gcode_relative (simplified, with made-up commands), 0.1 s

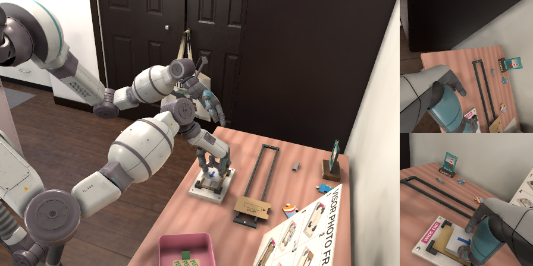R 761 79 68, 1 11 -99, 99 -13 0, 20, tips 21 30 153, 22 86 154, 9 55 82. L 729 304 144, 48 -84 -26, -46 -49 74, 40, tips 21 -17 153, 22 -99 154, 9 -55 93. Base. Camera 878 -798 776, -16 83 -54, 97 22 4

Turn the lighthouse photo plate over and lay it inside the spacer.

T1 G91 G1 X0.0 Y0.0 Z0.0 A0.0 B0.0 C0.0 S18.1
T1 M100 (middle) 0.0 -0.3 1.4
T2 G91 G1 X-0.7 Y-0.3 Z-0.6 A0.8 B0.1 C0.5 S40.2
